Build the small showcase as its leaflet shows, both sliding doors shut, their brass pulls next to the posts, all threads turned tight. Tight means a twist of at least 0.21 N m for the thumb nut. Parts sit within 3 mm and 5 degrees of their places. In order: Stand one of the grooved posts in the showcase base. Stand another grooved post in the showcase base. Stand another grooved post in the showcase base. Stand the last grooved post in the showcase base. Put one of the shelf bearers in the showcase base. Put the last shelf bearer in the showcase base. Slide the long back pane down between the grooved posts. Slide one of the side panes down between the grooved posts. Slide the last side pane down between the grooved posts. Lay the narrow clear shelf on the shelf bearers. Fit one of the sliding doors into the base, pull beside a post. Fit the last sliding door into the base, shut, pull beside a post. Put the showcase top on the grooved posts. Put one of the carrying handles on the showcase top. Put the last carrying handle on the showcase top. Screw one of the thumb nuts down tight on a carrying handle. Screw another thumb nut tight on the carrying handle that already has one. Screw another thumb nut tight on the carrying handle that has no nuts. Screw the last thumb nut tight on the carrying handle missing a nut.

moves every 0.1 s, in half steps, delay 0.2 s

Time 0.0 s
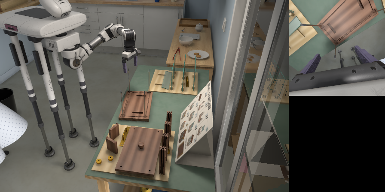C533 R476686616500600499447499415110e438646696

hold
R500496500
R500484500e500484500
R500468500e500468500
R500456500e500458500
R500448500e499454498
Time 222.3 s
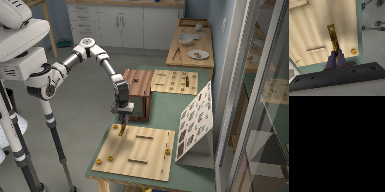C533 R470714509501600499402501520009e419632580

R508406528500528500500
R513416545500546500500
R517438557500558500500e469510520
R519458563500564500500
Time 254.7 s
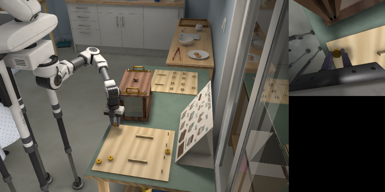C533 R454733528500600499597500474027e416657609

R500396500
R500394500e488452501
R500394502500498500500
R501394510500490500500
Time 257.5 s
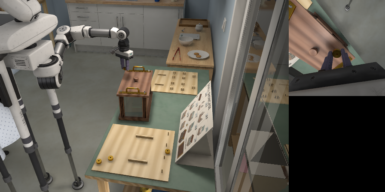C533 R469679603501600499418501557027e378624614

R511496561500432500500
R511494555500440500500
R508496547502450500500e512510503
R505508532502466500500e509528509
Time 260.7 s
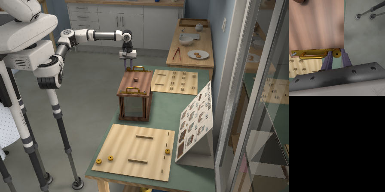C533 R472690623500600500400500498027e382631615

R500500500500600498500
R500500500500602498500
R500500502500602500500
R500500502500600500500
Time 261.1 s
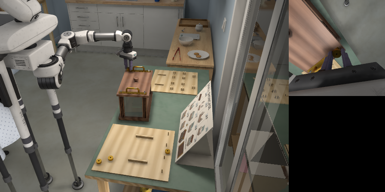C533 R472690623500600500423500563027e382634616

R500500502498600498500
R500500502498602500500
R500500502500602500500
R500500502500600500500
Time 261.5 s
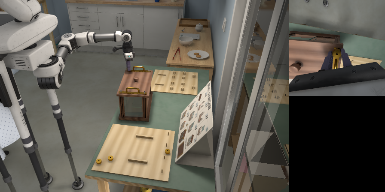C533 R472690622500600500488500599027e382637617

R500500502500600500500
R502500502500602500500
R502500502500602500500
R502500502500600500500
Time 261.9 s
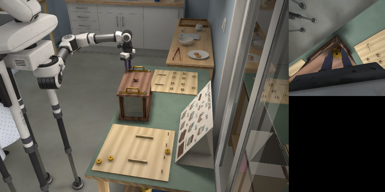C533 R472690622500600500553500585027e382640617

R502498502500600500500
R502498502500602500500
R502498502500602500500
R502498500500602500500
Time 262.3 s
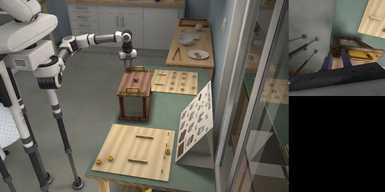C533 R472690622500600500599500515027e382642618

R502498500500602500500
R502498500500602500500
R502498500500598500510
R502498500500582500505
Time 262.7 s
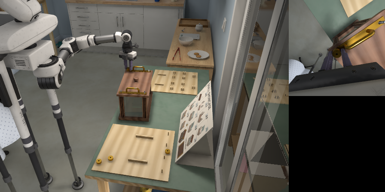C533 R472690622501600500581500442027e382644618

R502498500500560500500
R502498500500534500500
hold
hold
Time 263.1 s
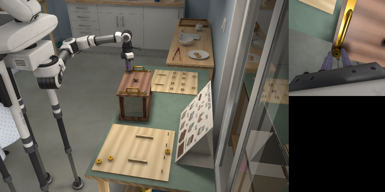C533 R472690622501600500533500406027e382645618

hold
hold
hold
R500502500500484500500
R500502500500464500500
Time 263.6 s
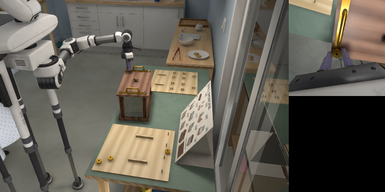C533 R473690622501600500528500404032e383645618

R500502500500434500500
R500500500500406500500
R500500500500394500500e500498500
R500500500500394500500
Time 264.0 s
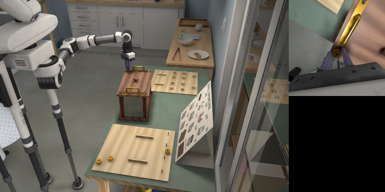C533 R473691622500600500561500421032e383644618

R502500500500394500500
R500500502500392500500
R500498502500392500500
R498500500500392500500
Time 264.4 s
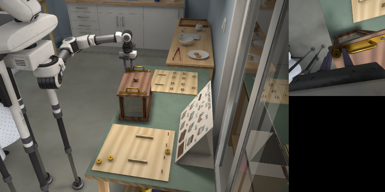C533 R473691622500600500599500490032e383643618

R500500500500392500500
R500500500500392500500
R500500500500394500500
R498500500500394500500e494492499
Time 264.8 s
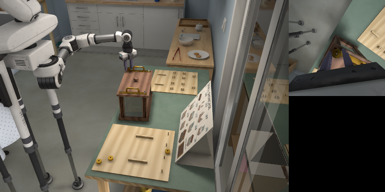C533 R473691623500600500575500566032e382641617

R498500500500392500500
R500500500500392500500
R500498500502392500500
R500500500502392500500e498490498
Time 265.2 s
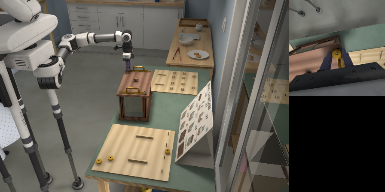C533 R472691623500600500504500600032e382638617

R500500500500392500500
R500500500500394500500
R500500498500394500500
R500500498500392500500
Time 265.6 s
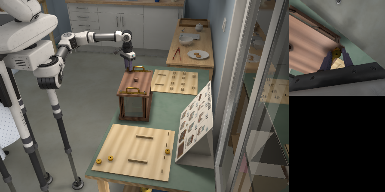C533 R472691623500600500437500578032e382636617

R500500500500392500500
R500500500500392500500
R500500500500392500500e500486496
R500498500500394500500
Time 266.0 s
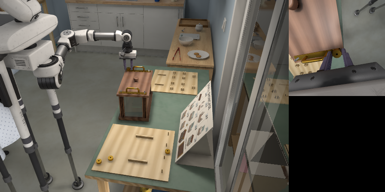C533 R472691623500600500400500498032e382631616

R500500500500394500500
R500500500500396500482
R500500498500414500500
R500500498500438500500
